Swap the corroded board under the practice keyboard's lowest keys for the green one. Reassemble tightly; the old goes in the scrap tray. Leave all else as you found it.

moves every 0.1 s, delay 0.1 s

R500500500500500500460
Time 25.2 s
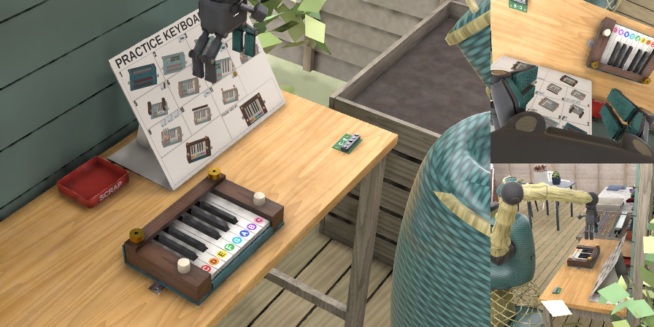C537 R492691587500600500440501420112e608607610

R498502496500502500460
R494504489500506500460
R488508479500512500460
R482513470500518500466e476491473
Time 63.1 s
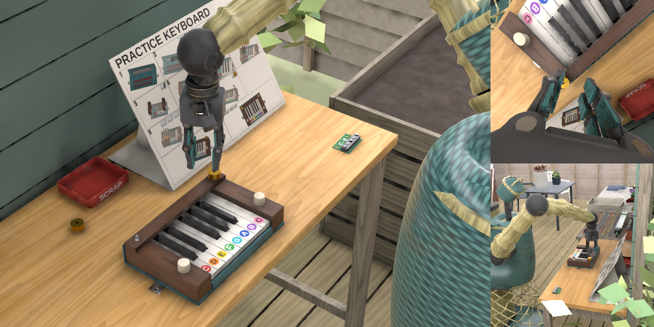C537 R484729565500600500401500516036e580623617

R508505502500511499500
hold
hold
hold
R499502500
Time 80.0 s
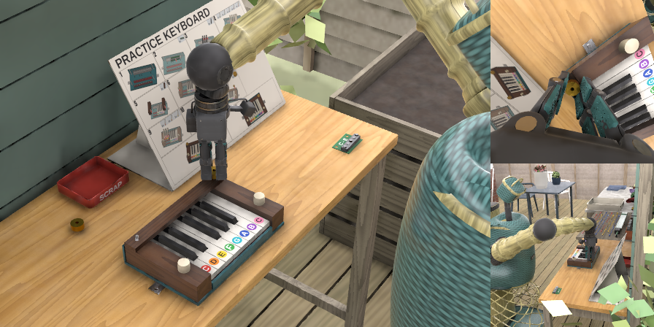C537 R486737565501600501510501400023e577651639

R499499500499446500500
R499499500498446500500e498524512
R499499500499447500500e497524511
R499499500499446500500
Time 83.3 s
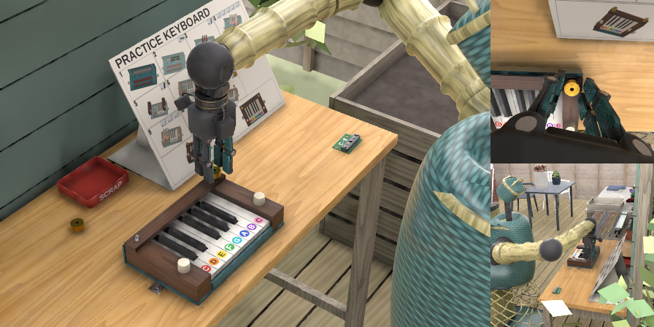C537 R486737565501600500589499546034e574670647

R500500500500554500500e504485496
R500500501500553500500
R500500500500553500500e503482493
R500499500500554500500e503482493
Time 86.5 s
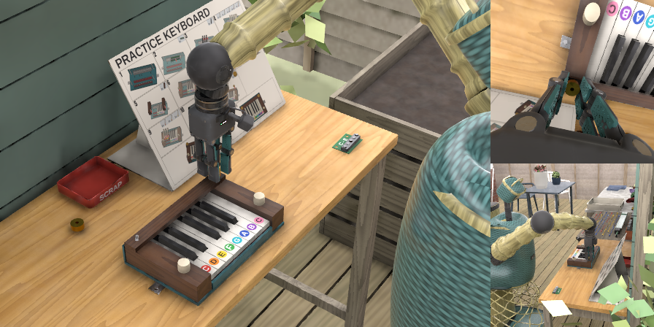C537 R487737565501600501453501412023e578645635

R499499500499446501500e498526516
R499499500499446500500
R499499500499446500500e497524513
R499499500499446500500e497524513
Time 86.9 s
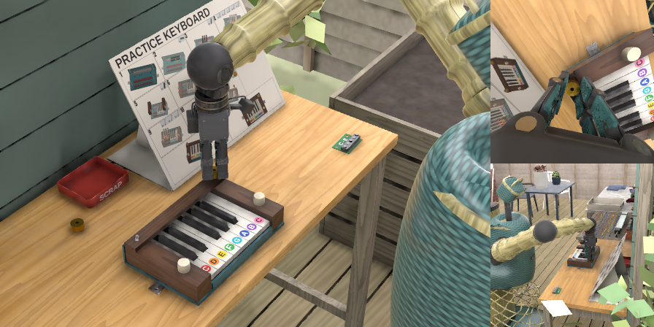C537 R487737565501600501522500402023e577653640

R499499500499446500500e497523511
R499499500499447500500e497521509
R499499500499447500500e498521509
R499499500499446500500
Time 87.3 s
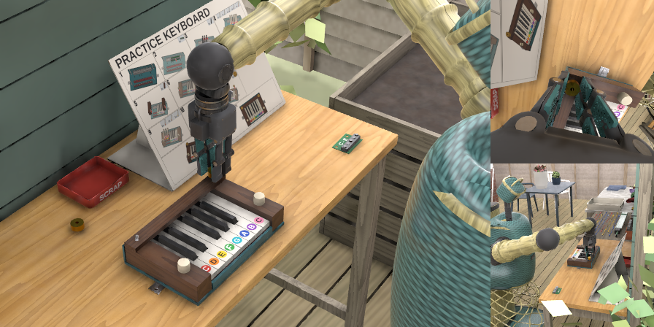C537 R486737566501600501590500457023e575664645

R499498500499446500500e497519507
R499498500499446500500e497520507
R500498500499447500500e497519506
R500498500500446500500
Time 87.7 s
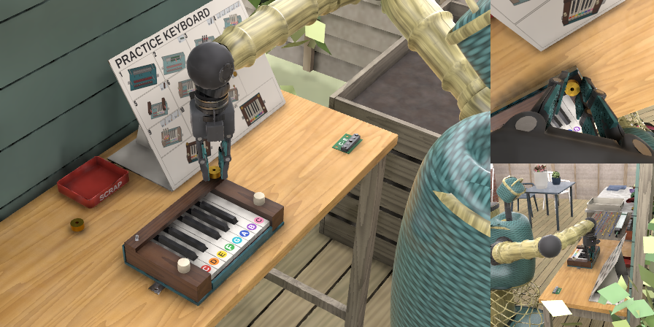C537 R486737566501600500597499525023e574670647

R500498500500446500500e497516504
R500498500499447500500
R500498500499449500500e497517504
R500498500500449500500
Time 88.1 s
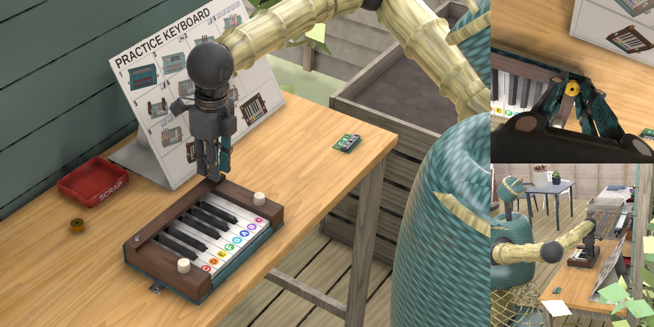C537 R486737565501600500549499587023e573677649

R500498501500448500500e497515503
R500498501500458500500
R500498501500479500500
hold
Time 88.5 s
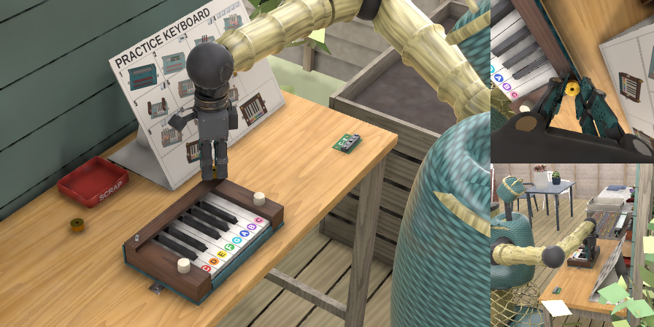C537 R486737565501600500480500598023e572683650

hold
R500498501500501500511
hold
hold
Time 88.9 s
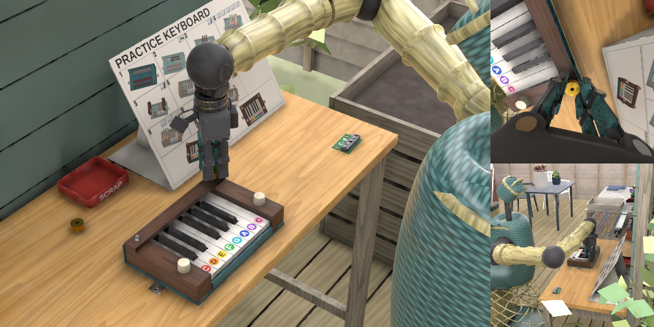C537 R486736565501600500475500597030e572683650

R500500499500500500500
R500501499500502500500
R500501500500519500500e501497500
R500500500500539500500
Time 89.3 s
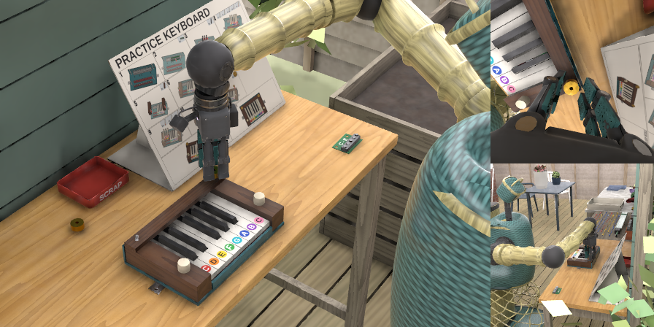C537 R486736566501600500476500597035e572683650

R500499499500549500500e503487498
R500499499500551500500
R501500500500552500500e503487497
R500499500500552500500
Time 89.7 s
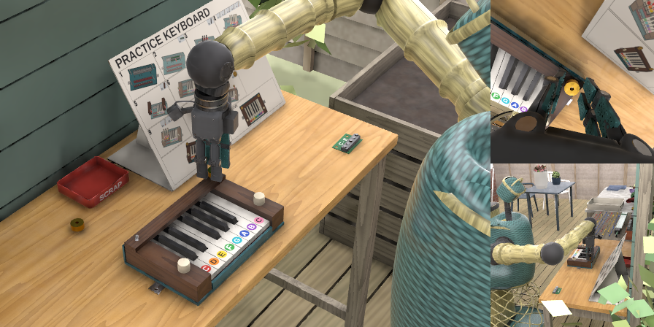C537 R486736566501600500541500591035e573677649

R500500499500554500500e503485496
R500499499500554500500e502485495
R500500499500553499500e502485495
R500499500500554500500e503482494
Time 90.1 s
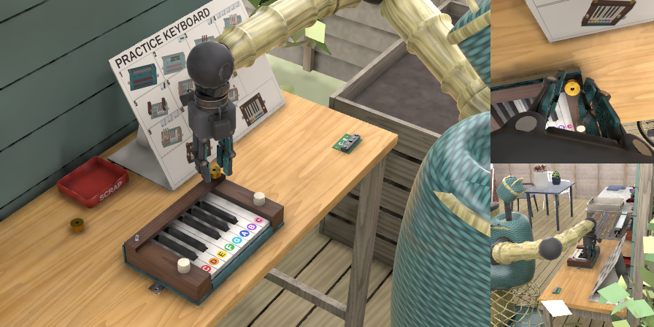C537 R486737565501600500594499535035e574671648

R500500500500554500500e504482494
R500499500501553500500e503482493
R500500500501553500500
R500500499500554500500e503480492
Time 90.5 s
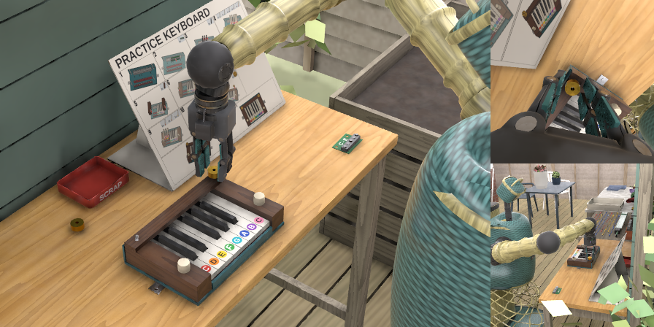C537 R486736566501600500590499457035e576663645

R500499499500554500500e503481492
R500500500500553500500e503481491
R500499500500553500500
R500499500500554500500e504478488
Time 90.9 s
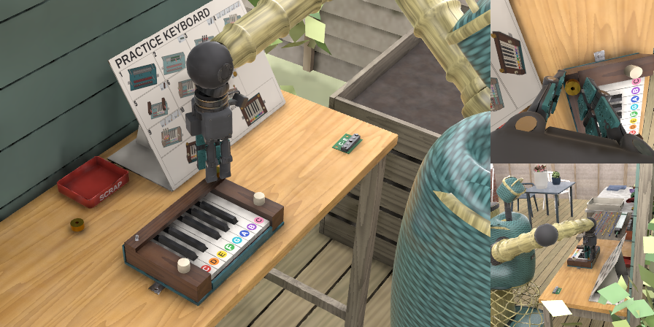C537 R486737566501600500532500405035e577655641

R500499499500554500500e503479488
R500500500500553499500e502478486
R500499499500554499500e503476484
R500500499500556500500e503475482
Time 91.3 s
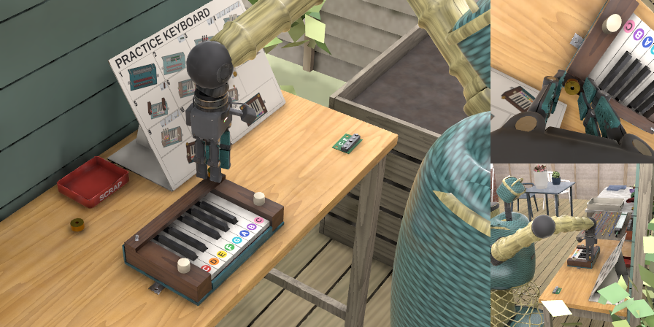C537 R486736566501600500445501417035e579642634

R500500500501556500500e503473481
R500499500501555500500
R500499499500556500500e503472475
R501499499500558500500e503473474
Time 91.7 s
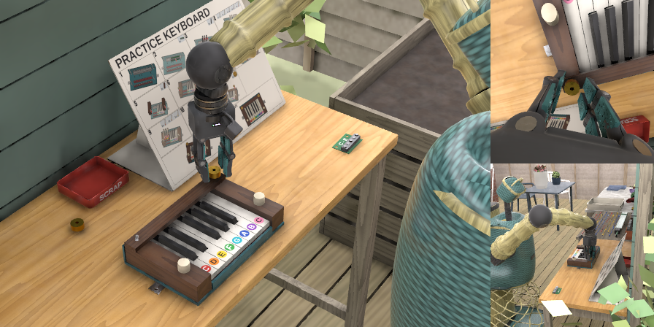C537 R486736566501600500401501485035e580630624

R501500500500542500500
R500500500500517500465
R499500500500504500500
hold
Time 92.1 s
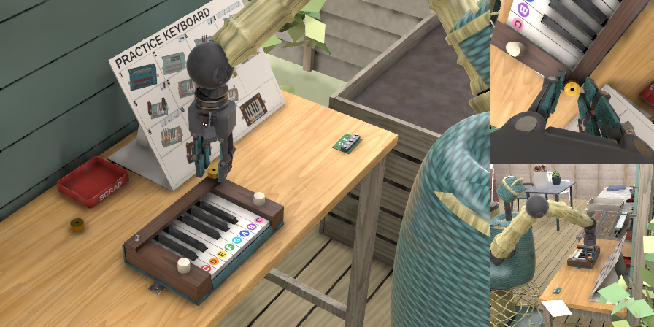C537 R486736565501600500406501533024e580625618

R500500500
R500500500500498500500
R500500500500482500500e499511511
R500499500500459500500e498523523
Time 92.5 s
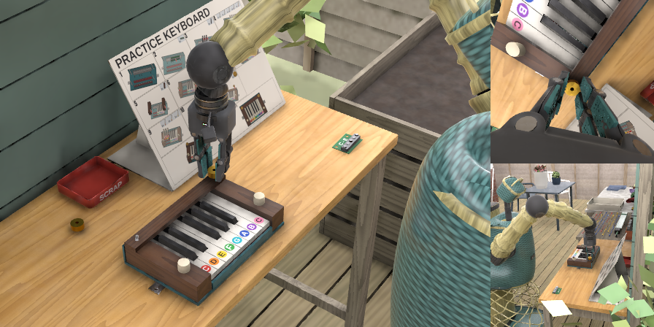C537 R486736565501600500404501529023e580626620

R500499500499446500500e498529528
R500499500499443500500e498529526
R499499500499443500500e498529524
R499499500499444500500e498528522
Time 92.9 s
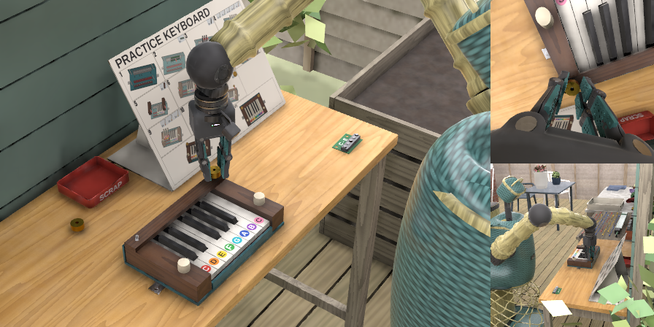C537 R486736565501600500412501453023e579638631

R499498500499445501500e498527520
R499498500499445501500e498526518
R499498500499446501500e498524516
R499498500499446501500e498523514
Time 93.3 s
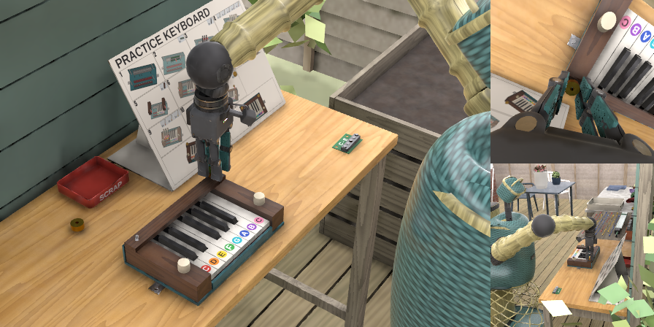C537 R487736565502600500474501403023e578649638

R499498500499446501500e498523513
R499497500499447501500e498523512
R499497500499446500500
R499497500499446500500e497520509
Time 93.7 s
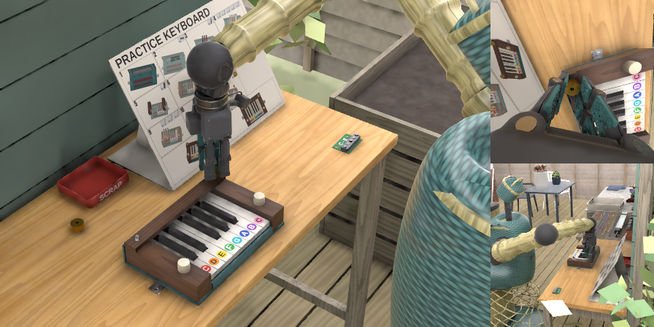C537 R487736565501600500552500414023e576658643

R499497500499446501500e497522509
R499497500499447501500e498520508
R499497500499447500500e497519507
R499496500500447500500e497518507
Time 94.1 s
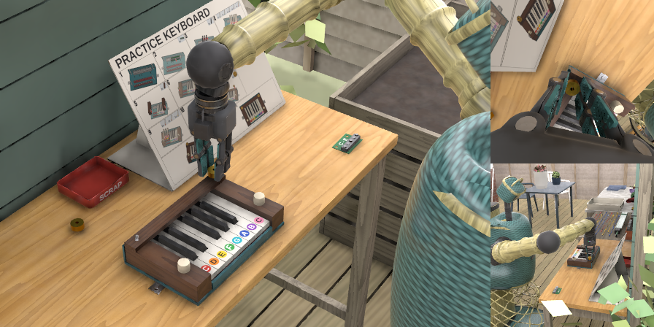C537 R486736565501600500595499468023e575665645

R499496500499447501500e498517506
R500496500499447500500e498516505
R500496500500447500500e497515504
R500496500500446501500e498514504
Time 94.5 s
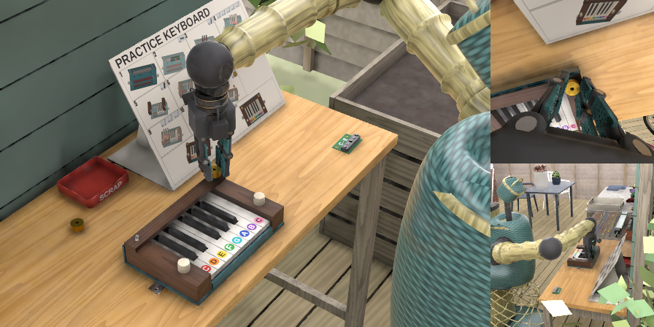C537 R486736565501600500584499555023e573674648

R500498500499447500500e497514503
R500500500500449500500e496514502
R500500500500449500500e497515503
R500500500500448500500e497515503
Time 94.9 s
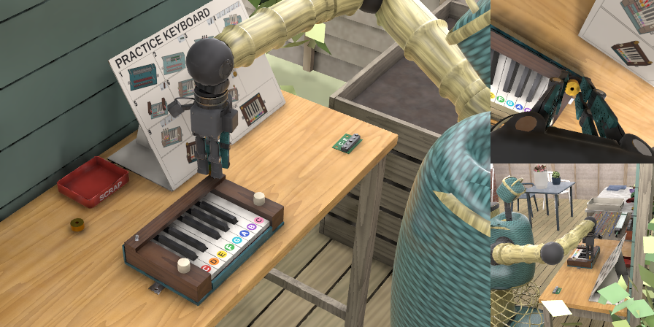C537 R486735565501600500521500598023e572680650

R500500500500460500500
R500500500500481500500
hold
hold
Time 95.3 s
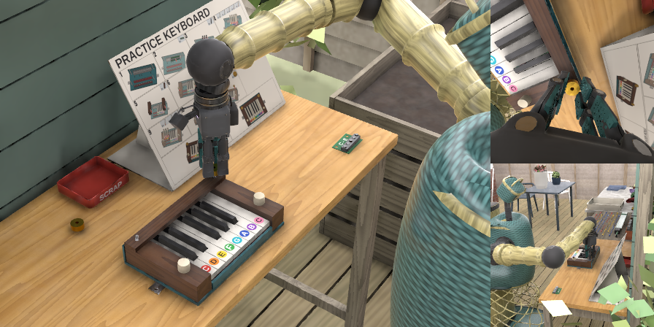C537 R486735565501600500476500597023e572683650

R500493500500501500500
R502486503500504500500e503495500
R510487513501515500500e514495506
R520495524501526500500
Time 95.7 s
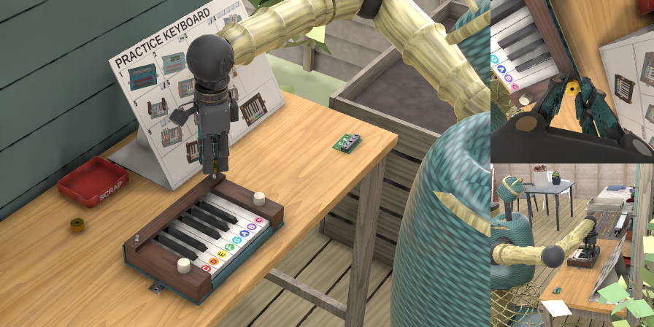C537 R487732567501600500480500598023e575681651

R528502535500536500500
R532508541499542500500e550500521
R533512544500546499500e552505521
R533514543500546499500e551506518
